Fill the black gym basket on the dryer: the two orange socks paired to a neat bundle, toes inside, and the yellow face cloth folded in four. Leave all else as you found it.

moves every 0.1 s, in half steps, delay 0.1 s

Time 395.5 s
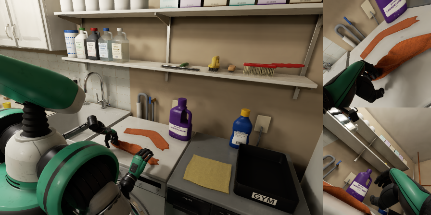C521 R482644445549523584512403520034t515522624i521571625m504571625r487572622l473574609e494644324 L425655485500600500450500413035t515478624i521428625m504429625r487428622l472426609e336636439

R484494474 L486494474
R487488476 L487490478
R489484479 L487486481
R492478487493500505500 L492478487500502500500
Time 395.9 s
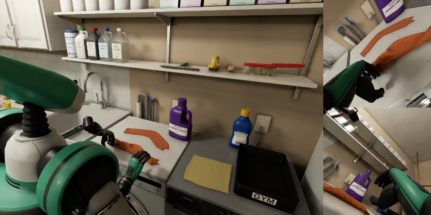C521 R479643440549523584512403520034t515522624i521571625m504571625r487572622l473574609e494643320 L422654479500600500450500413035t515478624i521428625m504429625r487428622l472426609e333636437

R497474496479500511500 L497470492e500490512
R503466506466500519500 L500460502
R508462513457500524500e505498507 L504454512
R511464521453494524500 L509456521500504500500
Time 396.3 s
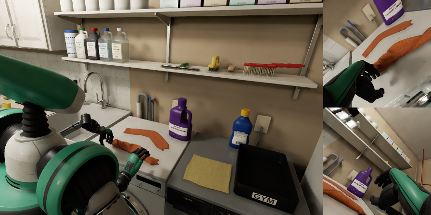C521 R478638438547538580519407533034t515522624i521571625m504571625r487572622l473574609e494642317 L421648478500600500449500414035t515478624i521428625m504429625r487428622l472426609e332634439

R514472528453486522500 L512466529500510500500
R519482536453480522500 L513476537500514500500
R522488542452478520500e555470565 L516480544500514498500
R524490543452478520500e556462575 L518482548500514498500
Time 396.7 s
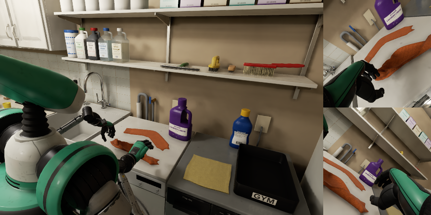C521 R481633444532570564529428563034t515522624i521571625m504571625r487572622l473574609e500640325 L423641483500600500444500417035t515478624i521428625m504429625r487428622l472426609e337632444

R526494547452478520500 L519484550500516500500
R529498553452476518500 L521488554500518500500
R530502559453472512500 L522492558500520500500
R532506560455470508500 L524494561502522500500
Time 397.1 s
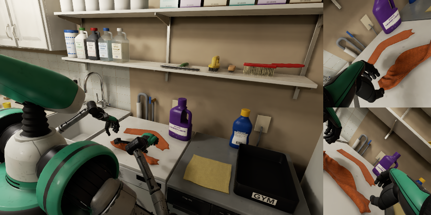C521 R486633453513591539524459588034t515522624i521571625m504571625r487572622l473574609e510633342 L427638494500600500435500424035t515478624i521428625m504429625r487428622l472426609e342629449

R532510562455470508500 L523496564502522500500
R530512557459472507500 L520498556502520498500
R522510547467478506500 L516500546500518498500
R514506528478486505500 L510500529
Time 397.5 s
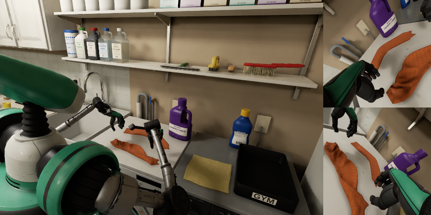C521 R491635463503599513507487599034t515522624i521571625m504571625r487572622l473574609e512624361 L432637506500600500425500434035t515478624i521428625m504429625r487428622l472426609e348625454

R506502511 L506498511502504500500
hold
hold
hold
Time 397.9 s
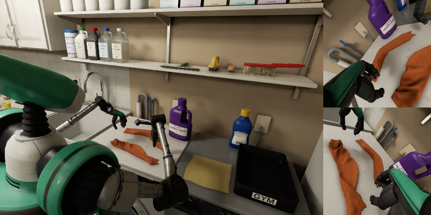C521 R493636468500600500499500600034t515522624i521571625m504571625r487572622l473574609e511621367 L434637511500600500420500439035t515478624i521428625m504429625r487428622l472426609e351624455

hold
R513496494500498500500 L501502494500514500500
R526494486500496500500 L504504485500530500500
R536492479500494500500 L505506479500542500500
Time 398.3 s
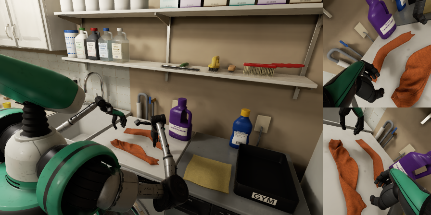C521 R494636467500600500498500600034t515522624i521571625m504571625r487572622l473574609e512621367 L434637510500600500418500442035t515478624i521428625m504429625r487428622l472426609e350624455

R541492476500492500500 L507508477500548500500
R543492474500492500500 L509508477500552500500
R545492474500494500500 L509510475500554500500
R543492476500494500500 L507510475500554500500
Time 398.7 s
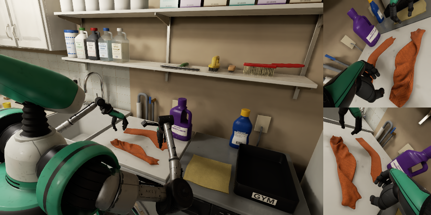C521 R502634463500600500493500600034t515522624i521571625m504571625r487572622l473574609e515620362 L435639506500600500404500472035t515478624i521428625m504429625r487428622l472426609e350624455

R543490476500492500500 L507508477500552500500
R545490476500492500500 L507508479498552500500
R547492474498492500500 L507510479498552500500
R554492469498492500500 L507516477500550500500
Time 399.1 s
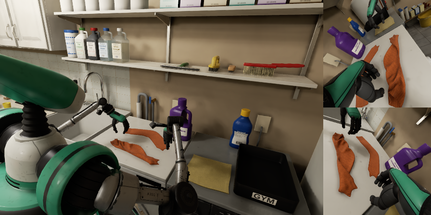C521 R512633457500600500488500599034t515522624i521571625m504571625r487572622l473574609e517618356 L437641501500600500401500511035t515478624i521428625m504429625r487428622l472426609e354622457

R560492466500490500500 L507524475500548500500
R560494466500488500500 L507528477500540500500
R552494469500490500500 L506526483500530500500
R534496481500494500500 L503516492500516500500
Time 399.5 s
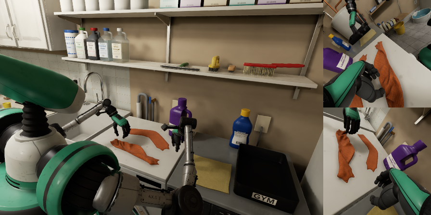C521 R524631451500600500481500598034t515522624i521571625m504571625r487572622l473574609e520616351 L438646496501600500410501544035t515478624i521428625m504429625r487428622l472426609e359622457

hold
hold
L498500500500500500500
hold
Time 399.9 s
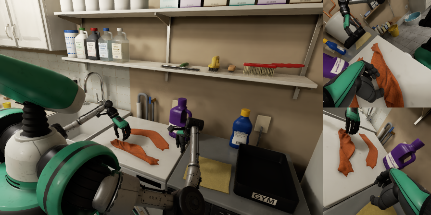C521 R528631448500600500478500598034t515522624i521571625m504571625r487572622l473574609e521615350 L439648495501600500414501550035t515478624i521428625m504429625r487428622l472426609e360622457

L500502500
L500518500
L500536500
L500544498
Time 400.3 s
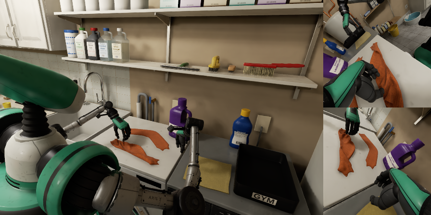C521 R528631448500600500478500598034t515522624i521571625m504571625r487572622l473574609e521615350 L439651495501600500414501550035t515478624i521428625m504429625r487428622l472426609e360622457

L500542498500500498500
L500528500
L500514500
L500508500
